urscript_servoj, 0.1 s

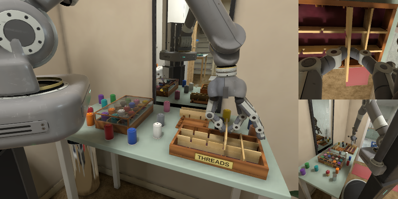R joints -26 39 -24 110 10 34 21, 596 36 102, 10 -8 -99, 77 -62 13, 0, tips 0 -12 175, 30 99 175, 0 9 177, -30 94 176. Torso joints 786. Base. Camera 222 -392 375, 23 92 -32, 97 -24 -1
servoj([-0.4588, 0.6730, -0.4206, 1.9247, 0.1820, 0.6003, 0.3726])
rq_move(255)
set_thumb([0.000, -0.012, 0.175])
set_index([0.030, 0.099, 0.175])
set_middle([0.000, 0.009, 0.177])
set_ring([-0.030, 0.094, 0.176])
set_torso([0.786])
set_base([0.000, 0.000, 0.0000])

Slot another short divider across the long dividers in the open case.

servoj([-0.4646, 0.6850, -0.4200, 1.9324, 0.1915, 0.5697, 0.3854])
set_thumb([0.000, 0.008, 0.164])
set_middle([0.000, -0.023, 0.158])
set_base([0.000, 0.000, -0.0001])
